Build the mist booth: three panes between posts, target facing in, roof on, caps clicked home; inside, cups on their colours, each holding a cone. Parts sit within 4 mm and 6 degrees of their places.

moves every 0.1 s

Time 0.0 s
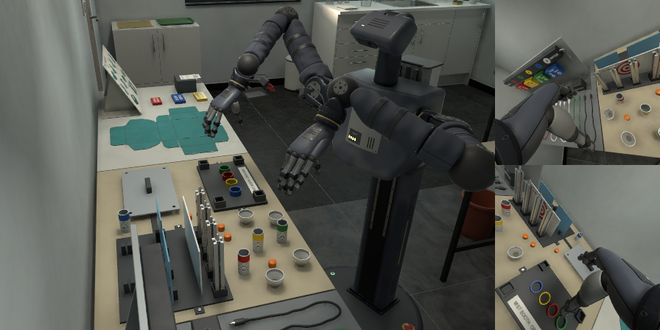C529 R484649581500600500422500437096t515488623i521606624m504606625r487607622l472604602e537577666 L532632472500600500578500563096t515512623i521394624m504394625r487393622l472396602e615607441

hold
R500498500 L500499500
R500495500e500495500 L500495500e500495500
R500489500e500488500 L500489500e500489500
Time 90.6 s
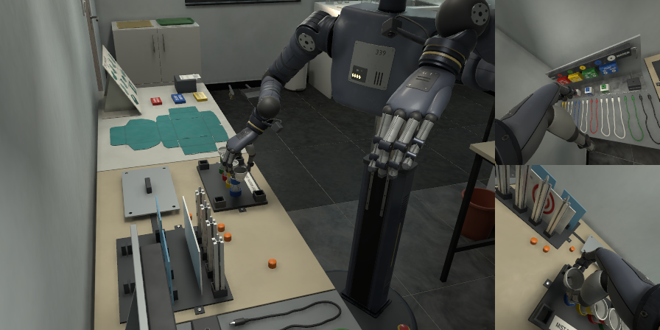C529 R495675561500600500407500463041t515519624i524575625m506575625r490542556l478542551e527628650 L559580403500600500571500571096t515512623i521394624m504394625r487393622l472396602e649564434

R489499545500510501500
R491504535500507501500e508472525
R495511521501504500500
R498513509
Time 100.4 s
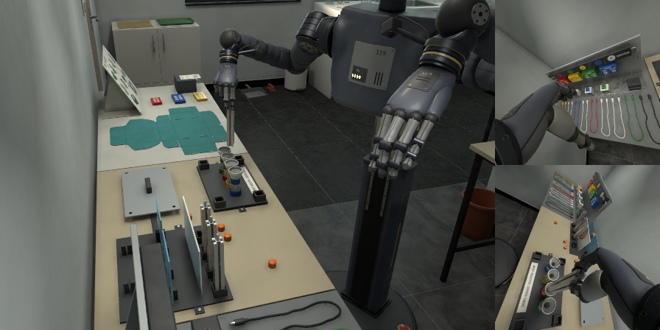C529 R488635605499600499493499400018t515531624i523564625m506564625r490543556l478542551e549615665 L559580403500600500571500571096t515512623i521394624m504394625r487393622l472396602e649564434

R511508550501482499500
R511516549501482499500
R510524546500483499500
R508532539500486499500
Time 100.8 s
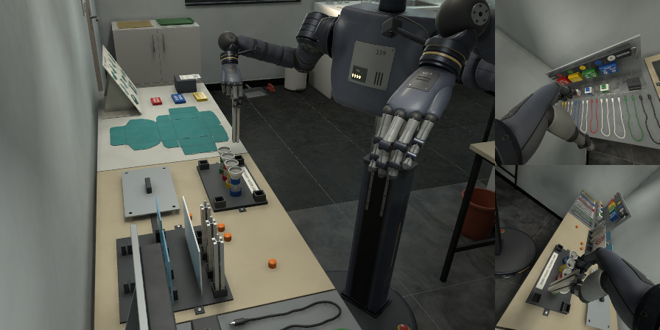C529 R492643625499600499519499402018t515531624i523564625m506564625r490543556l478542551e556614666 L559580403500600500571500571096t515512623i521394624m504394625r487393622l472396602e649564434

R507540529501490499500
R505539518501493499500t501524491
R502531508
R501520502501499500500
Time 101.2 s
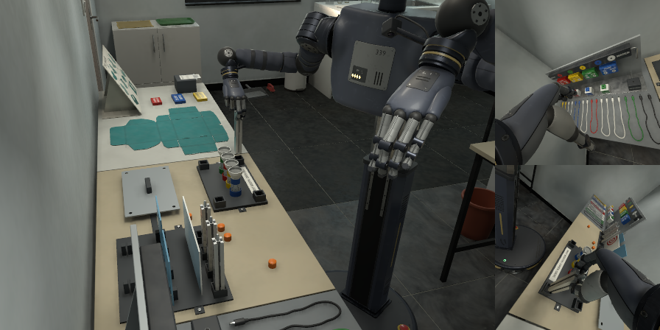C529 R494658632500600499528499404018t514531623i523564625m506564625r490543556l478542551e559616665 L559580403500600500571500571096t515512623i521394624m504394625r487393622l472396602e649564434

R501509500
hold
hold
hold
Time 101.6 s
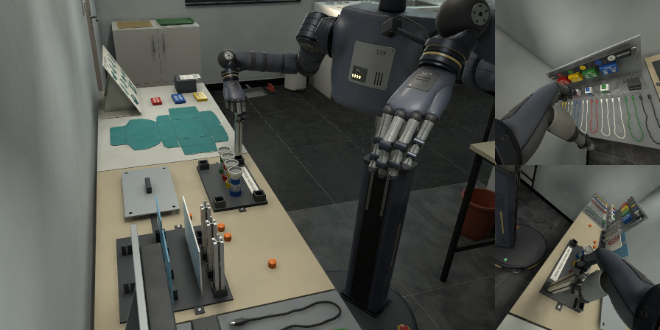C529 R494659632500600500528500404018t514531623i523564625m506564625r490543556l478542551e560617664 L559580403500600500571500571096t515512623i521394624m504394625r487393622l472396602e649564434

R500500500
hold
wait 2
R500505499499500499500
R500511499
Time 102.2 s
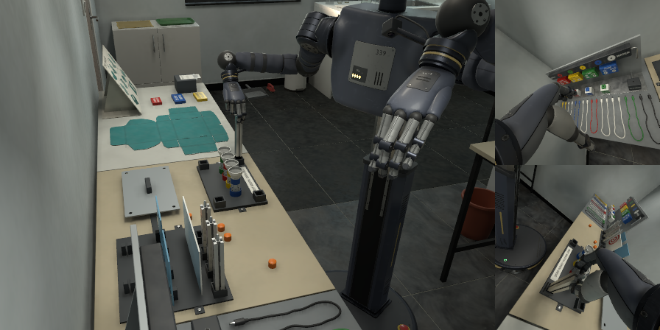C529 R494661631501600499528499404018t514531623i523564625m506564625r490543556l478542551e560617664 L560580403500600500571500571096t515512623i521394624m504394625r487393622l472396602e649564434

R499514499
R499514500500501500500
R500514500
R501516500
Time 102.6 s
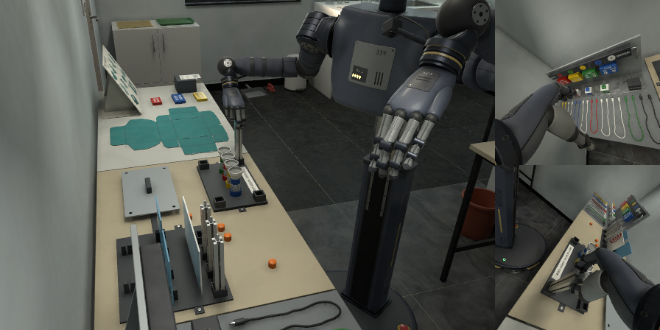C529 R494667631501600499527499404018t514531623i523564625m506564625r490543556l478542551e560619663 L560580402500600500571500571096t515512623i521394624m504394625r487393622l472396602e649564434

R500517501
R500516501
R500511501
R500508501t504525490
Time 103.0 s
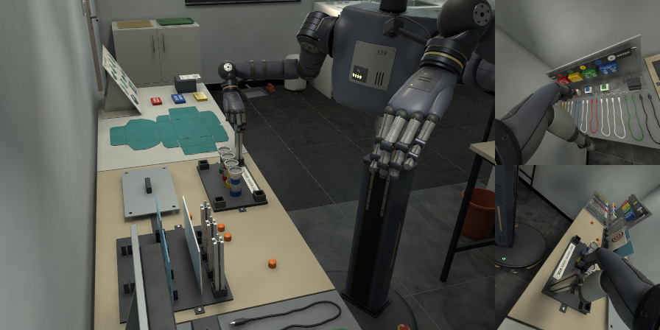C529 R494670631500600499527499404018t514531623i523564624m506564624r490543556l478542551e560620662 L560580402500600500571500571096t515512623i521394624m504394625r487393622l472396602e649564434

R500504501
R499500501500500499500
R499499501
hold
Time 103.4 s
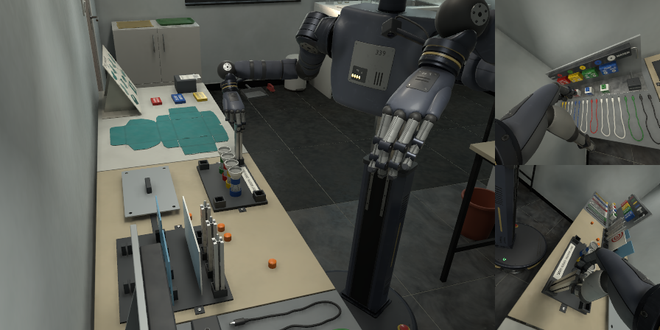C529 R493670631501600499527498404018t514531623i523564625m506564624r490543556l478542551e560620662 L559580403500600500571500571096t515512623i521394624m504394625r487393622l472396602e649564434

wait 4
Rt502519494i499491498m500491497
Rt501507498i500497499m500497499
Rt500499500i500501500m500501500
Rt500498500i500502500m500502500
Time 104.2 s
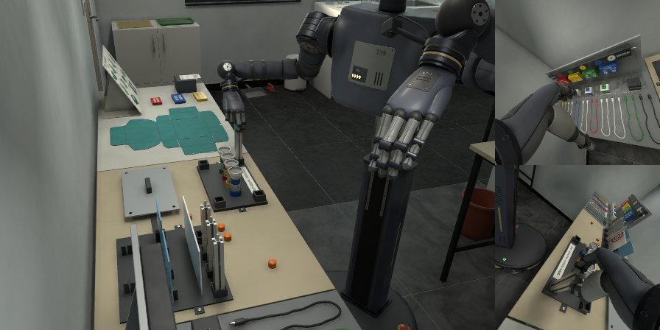C529 R494670631501600499527499404020t514530624i523565625m506565625r490543556l478542551e560620662 L559580402500600500571500571096t515512623i521394624m504394625r487393622l472396602e649564434

Rt500497500i500503500m500503500
hold
hold
Rt500497500r500498503l500499501
